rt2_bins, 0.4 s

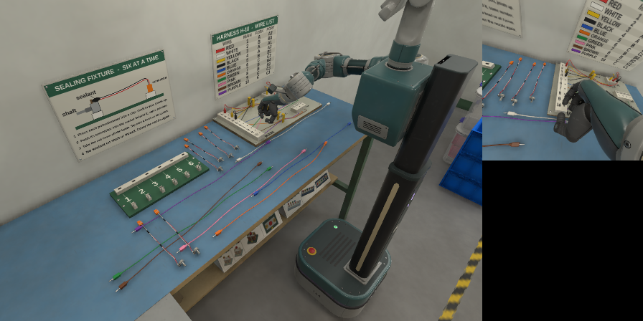R 421 197 943, 7 29 -95, 97 -25 -1, 8, tips 18 30 106, 18 64 108, 7 44 75, -10 40 66, -21 39 60. Base. Camera -260 967 1608, 55 -52 -65, -69 -73 -1

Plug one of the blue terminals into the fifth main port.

0 129 127 128 128 128 128 232 128 128 128 128 128 128 128 128 128 128 128 128 128 128 128 113 140 141
